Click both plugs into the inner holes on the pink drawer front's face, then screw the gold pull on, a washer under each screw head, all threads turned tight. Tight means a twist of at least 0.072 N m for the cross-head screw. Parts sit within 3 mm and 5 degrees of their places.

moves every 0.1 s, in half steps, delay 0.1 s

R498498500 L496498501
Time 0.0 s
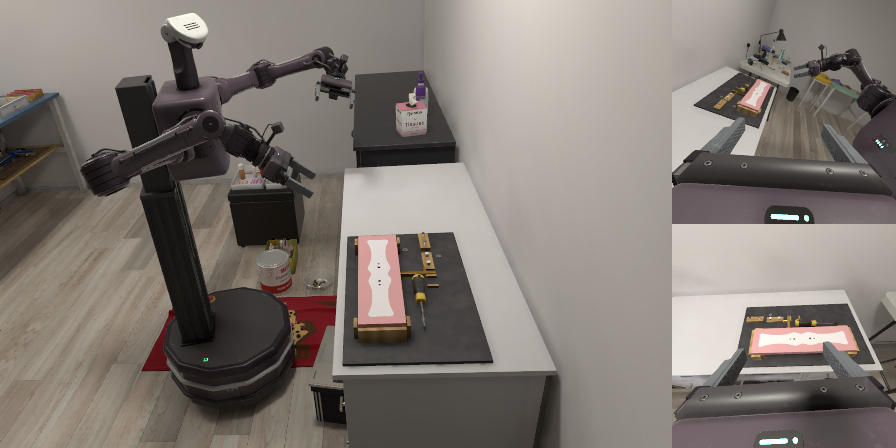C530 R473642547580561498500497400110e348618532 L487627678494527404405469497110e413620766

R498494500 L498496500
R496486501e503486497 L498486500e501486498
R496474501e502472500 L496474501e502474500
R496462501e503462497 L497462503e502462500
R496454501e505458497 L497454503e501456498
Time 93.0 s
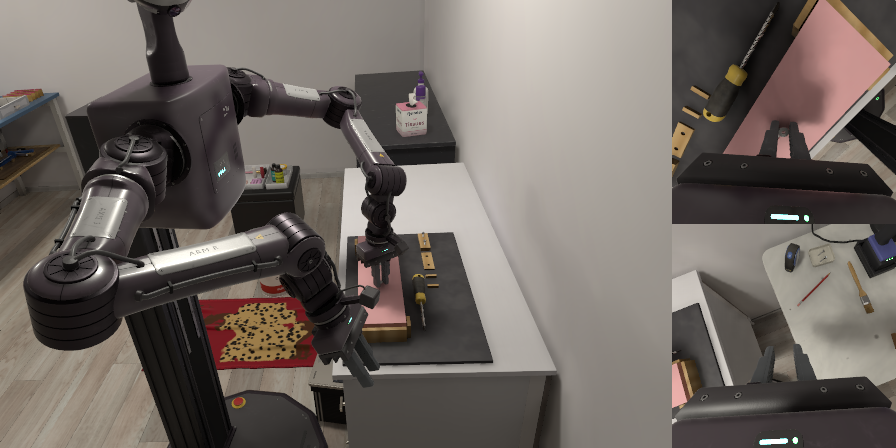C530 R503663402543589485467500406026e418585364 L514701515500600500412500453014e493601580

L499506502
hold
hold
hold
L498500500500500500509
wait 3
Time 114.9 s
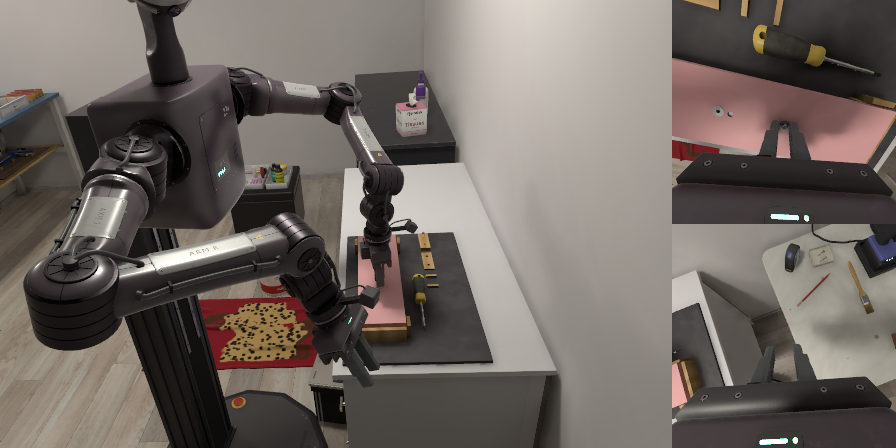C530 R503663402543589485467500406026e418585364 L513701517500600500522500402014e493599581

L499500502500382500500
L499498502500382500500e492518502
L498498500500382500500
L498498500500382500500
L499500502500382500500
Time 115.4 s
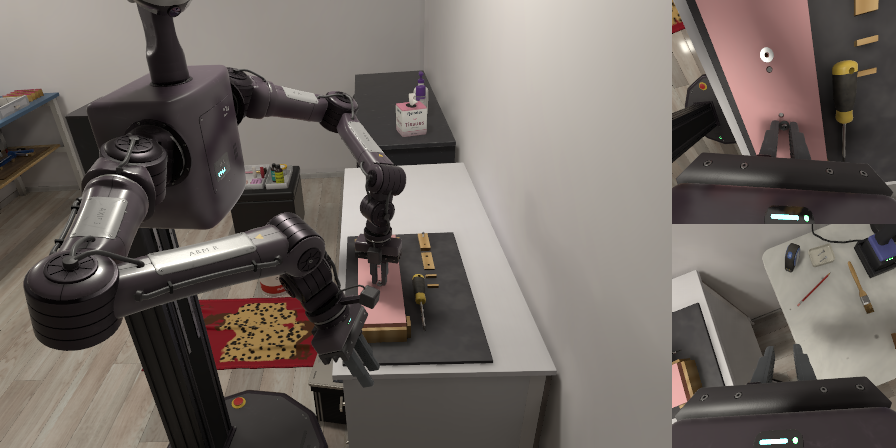C530 R503663402543589485467500406026e418585364 L513701517500600500597500477014e490605582

L499500502500382500492e494516500
L499500502500382500500e501500498
L498498500500398500500
L498498500500480500500
L498498500500570500500e511484495
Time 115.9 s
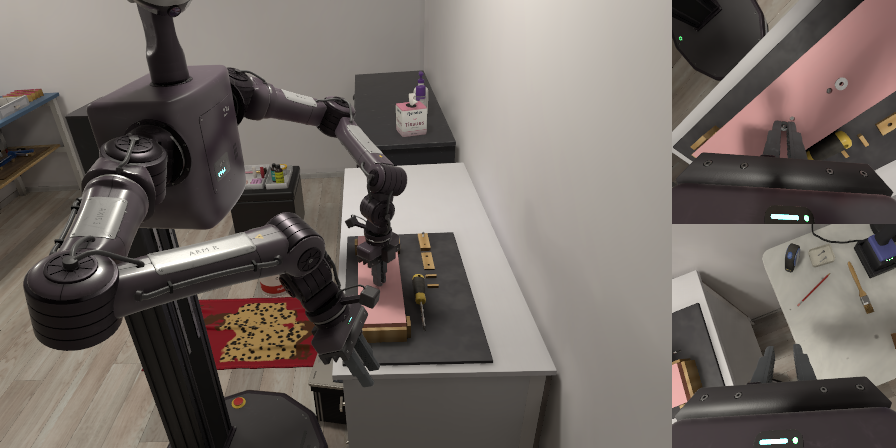C530 R503663402543589485467500406026e418585364 L513701517500600500567500574008e489608583

L499498502500612500500
L499498502500618500500
L498498500500618500500
L498498500500618498500e513476493
L498498500500618500500
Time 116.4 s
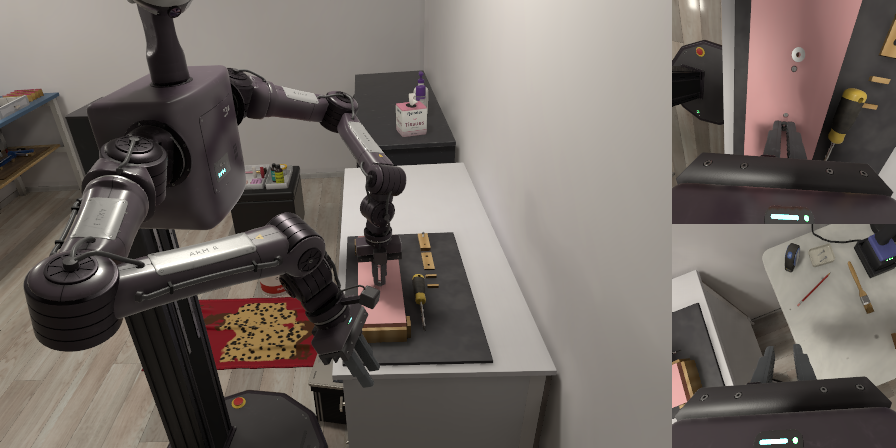C530 R503663402543589485467500406026e418585364 L513701517500600500600500493008e491604582

L499498502500618500500
L499498502500618500500
L499498502500618500500
L498498500500618500500
L498498500500618500500
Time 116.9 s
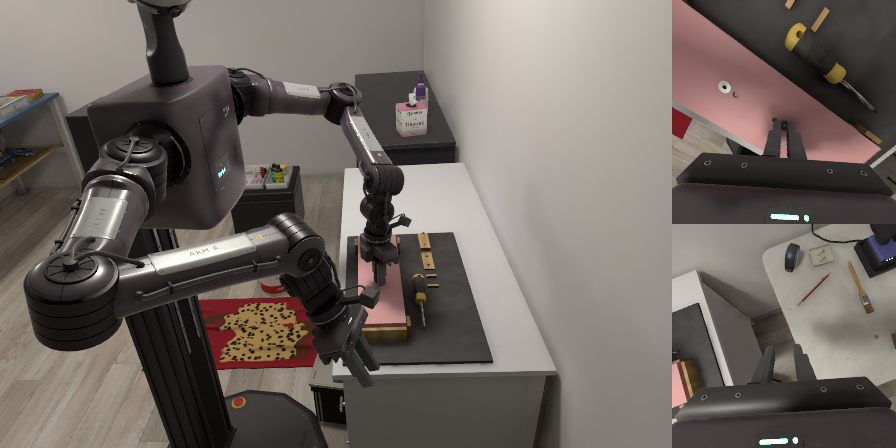C530 R503663402543589485467500406026e418585364 L513701517500600500538500407008e494598580

L499500502500618500500
L499498502500618500500
L497498503500618500500e511472487
L499500502498618500500
L499498502500618500500
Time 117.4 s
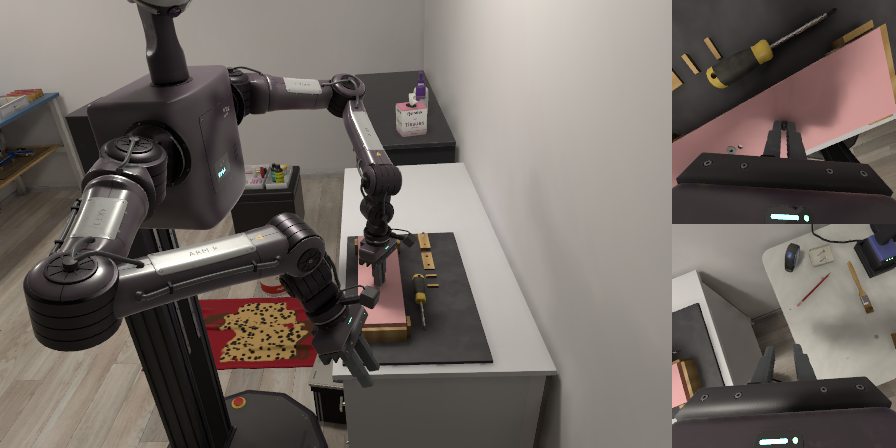C530 R503663402543589485467500406026e418585364 L513701517500600500433500425008e497592578

L499498502500618500500
L499500502500620500500
L499498502500618500500
L497498503500618500500e504492491
L499500502500618500500
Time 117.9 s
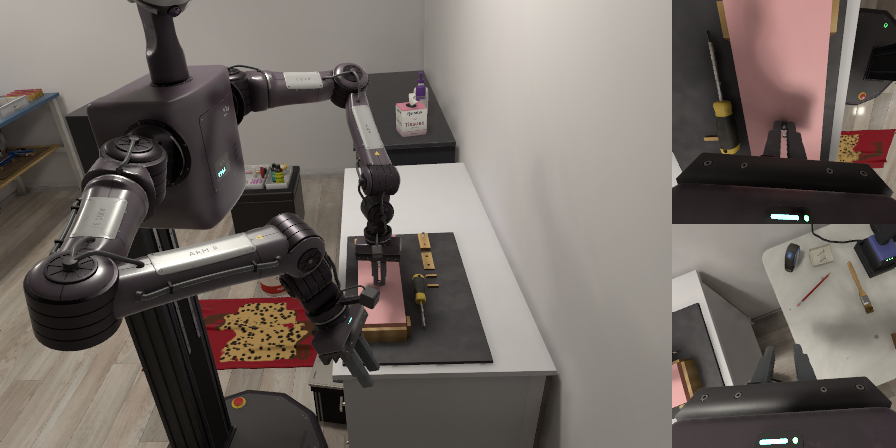C530 R503663402543589485467500406026e418585364 L513701517500600500404500527008e499585574

L499498502500614500500
L499498502500606500500e512462466
L499498502500570500500e510462466
L499498502500528500500
hold
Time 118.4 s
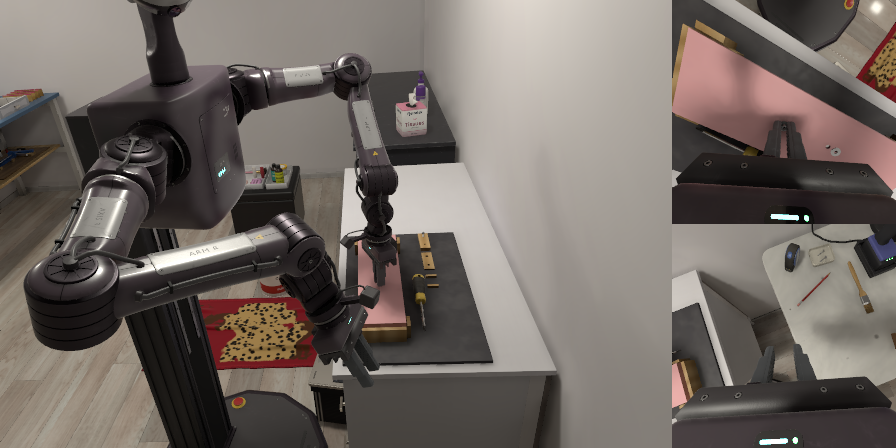C530 R503663402543589485467500406026e418585364 L513701517500600500468500595008e501577568

hold
L499498502500450500506
L499498502500400500500
L498498500500384500500e488546534
L499498502500384500500
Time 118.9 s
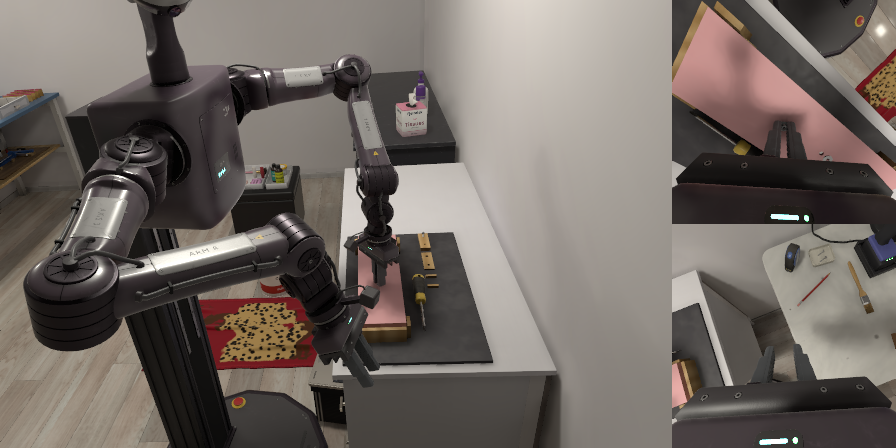C530 R503663402543589485467500406026e418585364 L513701517500600500437500577008e500580571

L499500504500382500500
L499500502500382500500
L498500500500382500500
L498498500500382500500
L498498500500382500500
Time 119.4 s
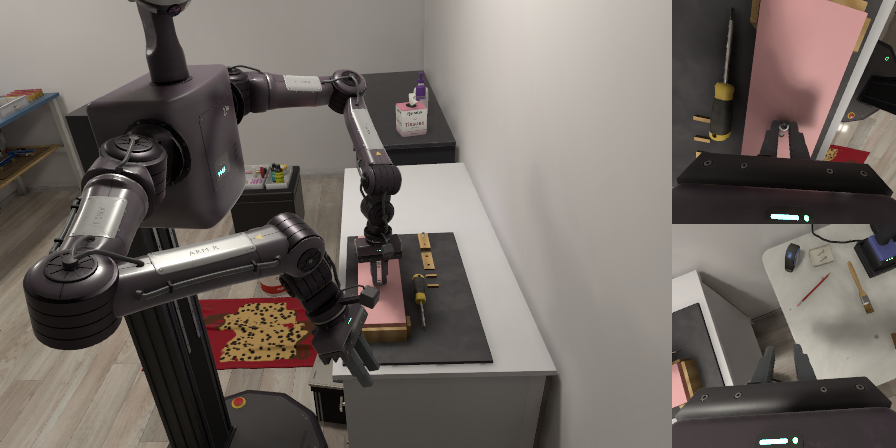C530 R503663402543589485467500406026e418584364 L513701517500600500402500478014e497591578

L499500502500382500500
L499500502500382500500
L499500502502382500500e494520501
L498500500502382500500e500510498
L498498500500382500500
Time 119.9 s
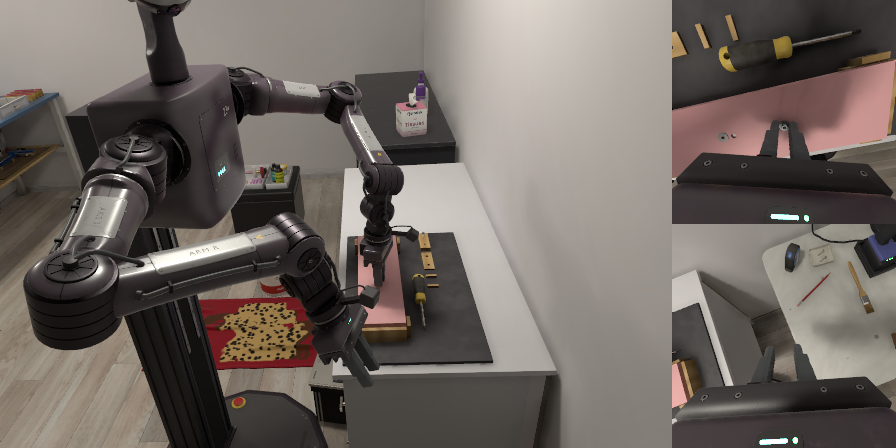C530 R503663402543589485467500406026e418585364 L513701517500600500477500403014e494598581

L498498500500382500500
L499500502500382500500
L499498502500382498500e492518502
L499498502500382500500
L498498500500382500500
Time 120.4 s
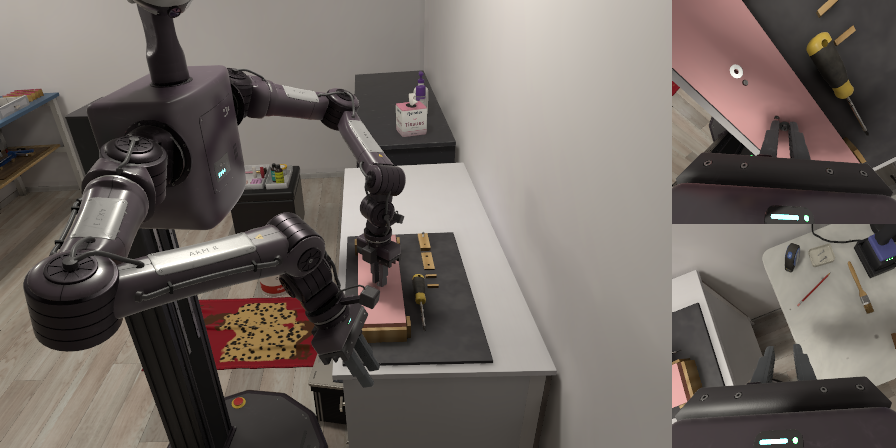C530 R503663402543589485467500406026e418585364 L513701517500600500577500437014e492603582

L498500500500382500500
L499500502500382500500
L499500502500382500493e493516498
L499500502500382500500e501500496
L498498500500398500500
